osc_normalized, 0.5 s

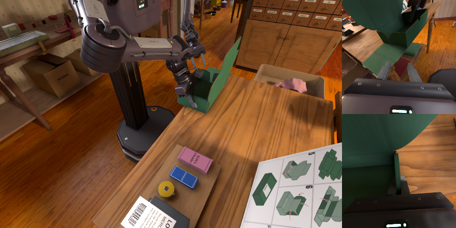R 438 -119 795, 47 -1 -88, -1 -100 0, 9. L 312 209 793, 61 -66 -44, -80 -50 -34, 47. Base. Camera 655 -658 1324, -38 58 -72, 86 51 -4

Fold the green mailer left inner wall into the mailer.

[0.003, 0.001, -0.001, 0.000, 0.000, 0.000, 0.93, 0.263, 0.101, -0.261, 0.025, -0.043, 0.080, 1.00, 0.000, 0.000, 0.000]
